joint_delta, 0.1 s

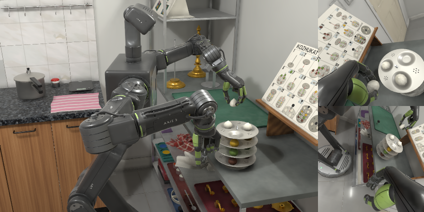R joints 74 100 -61 122 118 -85 -50, 279 -380 223, -7 -22 -97, 26 94 -23, 18, tips 15 31 124, 23 63 126, 6 63 125, -10 40 66, -21 39 60. L joints 102 42 -87 125 68 -77 62, 434 83 245, 4 4 -100, -92 39 -2, 23, tips 15 -27 124, 23 -64 125, 6 -66 125, -10 -42 56, -22 -42 51. Torso joints 458. Base. Camera 238 -1361 800, -8 92 -37, 100 8 -1

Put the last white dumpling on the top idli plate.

R500501499500500501499499t500501500m500500500r500500500l500500500 L490406493465480505530485t501491498i500505498m500504499r500500500l500500500 B500500500
